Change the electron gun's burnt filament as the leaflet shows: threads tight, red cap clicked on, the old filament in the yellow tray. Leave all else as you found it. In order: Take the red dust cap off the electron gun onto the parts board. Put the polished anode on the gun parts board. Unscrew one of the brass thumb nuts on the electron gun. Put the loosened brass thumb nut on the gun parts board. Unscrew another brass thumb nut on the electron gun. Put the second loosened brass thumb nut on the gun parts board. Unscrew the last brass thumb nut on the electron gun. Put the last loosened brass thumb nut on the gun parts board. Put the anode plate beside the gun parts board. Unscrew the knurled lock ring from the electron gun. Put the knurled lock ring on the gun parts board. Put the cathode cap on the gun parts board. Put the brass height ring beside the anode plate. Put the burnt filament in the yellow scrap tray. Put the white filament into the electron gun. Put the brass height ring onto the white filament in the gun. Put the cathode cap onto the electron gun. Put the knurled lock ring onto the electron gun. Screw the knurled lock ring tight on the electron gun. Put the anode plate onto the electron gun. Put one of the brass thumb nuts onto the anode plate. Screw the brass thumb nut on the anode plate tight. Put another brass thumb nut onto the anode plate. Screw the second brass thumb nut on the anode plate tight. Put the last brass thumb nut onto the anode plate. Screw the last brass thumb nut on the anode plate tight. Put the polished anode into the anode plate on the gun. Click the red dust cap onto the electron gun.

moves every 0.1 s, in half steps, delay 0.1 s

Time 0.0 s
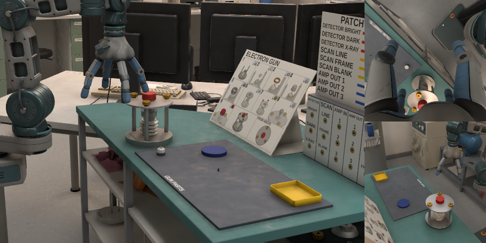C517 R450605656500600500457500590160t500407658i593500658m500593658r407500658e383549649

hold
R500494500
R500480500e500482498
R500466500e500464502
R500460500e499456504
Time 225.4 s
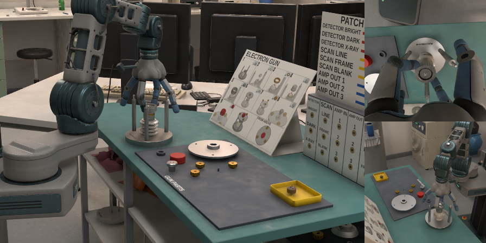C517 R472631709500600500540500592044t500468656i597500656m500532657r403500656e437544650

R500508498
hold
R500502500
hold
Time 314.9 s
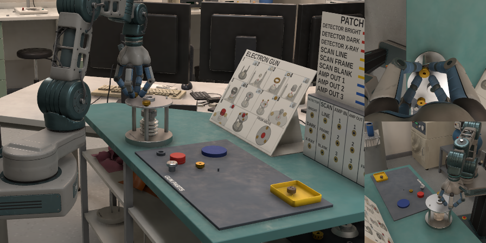C517 R459621718500600500599500485030t500476656i524500656m500525657r475500656e426544655

R500500498500386500500t500498501
R500500498500386500500t500498501
R500500500500386500500i501500500
R500500500500386500500
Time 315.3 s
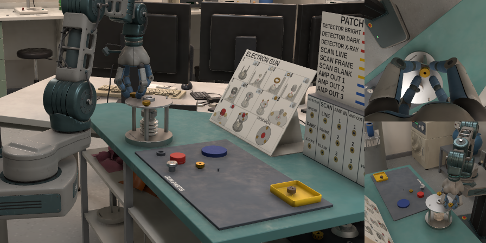C517 R459622718500600500577500564036t500473657i527500657m500528657r473500657e430544653

R500500500500386502500
R500498500500386502500e511502498
R500498500500386500500
R498500500500386500500
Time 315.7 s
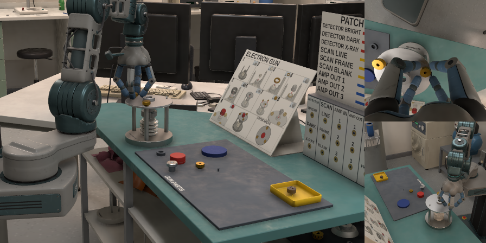C517 R459622718500600500505500600037t500472658i528500657m500528657r473500657e433544652

R500500498500386500500
R502500498500386500500
R500500500500386500500
R500500500500386500500
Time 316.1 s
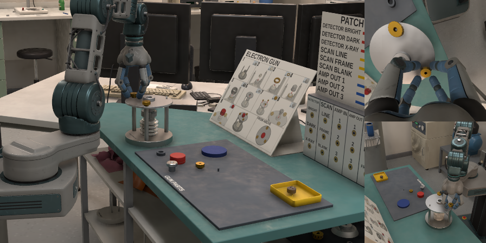C517 R459621718500600500429500570037t500472658i528500657m500528657r473500657e436544651

R500500500500386500500
R500500500500388500500
R500500500502388500500
R500500498502386500500
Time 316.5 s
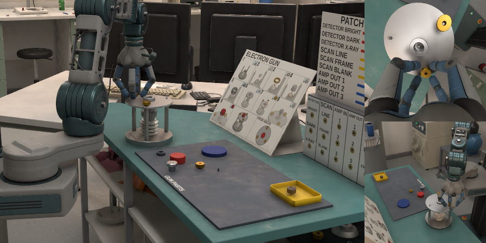C517 R459622718500600499400500495037t500472658i528500657m500528657r473500657e438545651

R500498498500392500500
R500498500500432500500
hold
R500500500500496500500
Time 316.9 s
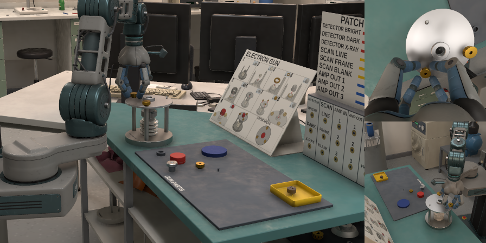C517 R459621718500600500427500431037t500472658i528500657m500528657r473500657e440546650

hold
hold
hold
Rt500512500i489500501m500489501r511500501
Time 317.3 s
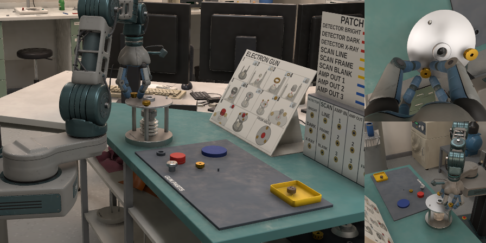C517 R459621718500600500429500430037t500472658i528500657m500528657r473500657e440546650

R500500500500502500500
R500500500500508500500t500506499i490500500m500489500r510500500
R500500500500514500500t500502499i497500499m500497499r502500499
R500502500500524500500t500506497i492500495m500491495r508500495
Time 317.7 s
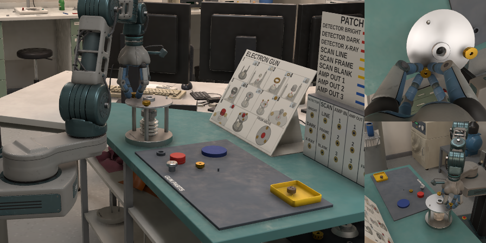C517 R459621718500600500426500433024t500480658i521500659m500522659r479500659e440546650

R500502500500538500500t500510495i486500492m500486492r514500492
R500500500500568500500t500511495i483500491m500482491r517500491
R500500500500596498500
R500500500500610498500
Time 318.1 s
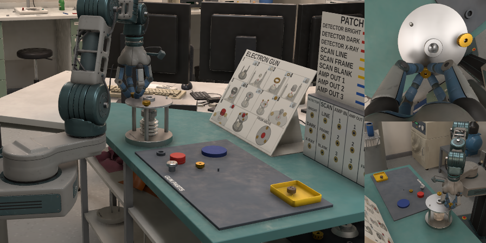C517 R459622718500600500406500465021t500482657i520500658m500522658r480500657e440546650

R500500502500614500500
R500500502500614500500
R500500502500614500500e481494507
R500498502500614500500
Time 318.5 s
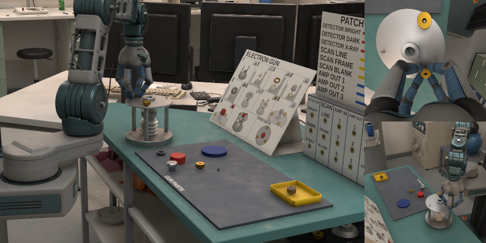C517 R459622718500600500411500546021t500481657i520500658m500522658r480500657e437545651

R499498504500614500500
R501500504500614498500
R501500504500614498500
R501500504500614500500
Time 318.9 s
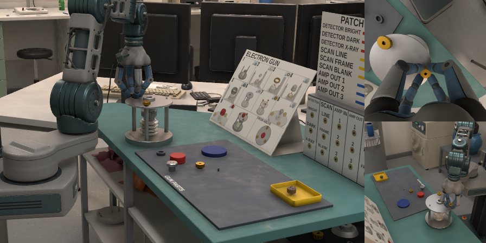C517 R459622718500600500474500597021t500481657i520500658m500521658r480500657e434544652

R501500504502614500500
R501500504500616498500
R503500505500616498500
R504500503500614500500
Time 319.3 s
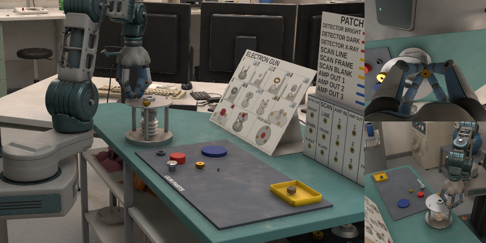C517 R459622718500600499554500584021t500481657i520500658m500521658r480500657e431544653

R504500503502614500500
R504500503500614500500
R504500503500614498500
R504500503500614498500
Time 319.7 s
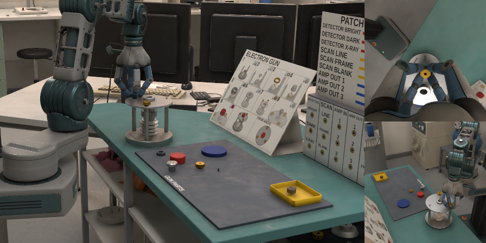C517 R459622718500600499599501517021t500481657i520500658m500521658r480500657e428544655

R504500501500614500500
R504500501500608500500
R504500501500598498500
R502498500500586498500
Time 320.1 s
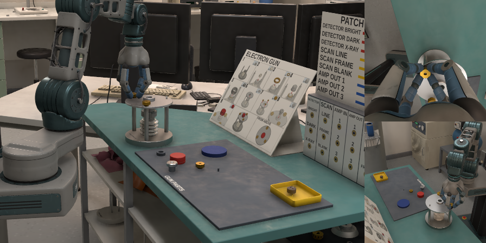C517 R459622718500600499581500441020t500481657i519500657m500520657r480500657e425544656

R502498500502570500500
R502498500502542500500
hold
hold
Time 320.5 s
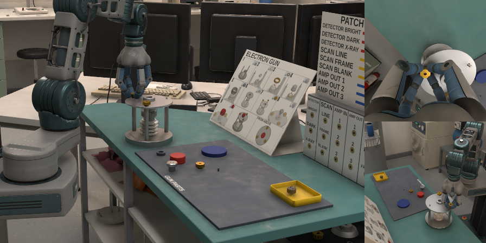C517 R459622718500600500550500414020t500481657i519500657m500520657r480500657e423544657

hold
Rt500505498i493500497m500492497r508500497
Rt500501500i499500500m500501500r499500500
Rt500498500i502500500m500502500r498500500
Rt500496500i504500500m500504500r496500500
Rt500491499i508500499m500507499r493500499
Ri507500500r493500499
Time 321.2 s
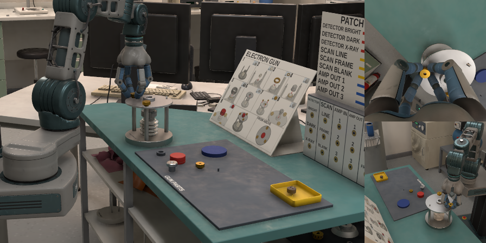C517 R459622718500600500550500414026t500478658i521500657m500523658r476500658e423544657

Rt500495500m500504500r496500500
Rr499500500
R500494500
R500480500
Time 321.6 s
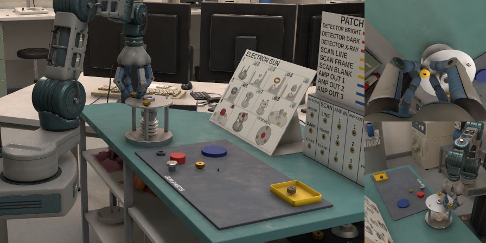C517 R459621718500600500550500414038t500471657i527500657m500528657r471500657e423544657

R508468489500482500500
R519464469498452500500
R537472445498432500500
R553486424500424500500
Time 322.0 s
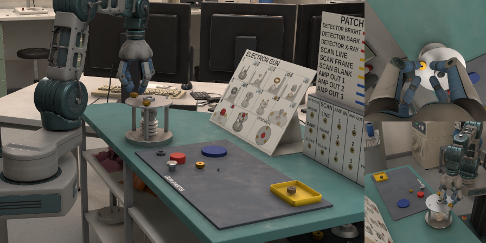C517 R462615714500600500568500427038t500471657i527500657m500528658r471500657e424543654

R562498409500422502500
R567500400500422502500
R569502398500422500500e517496446
R569502398500424500500
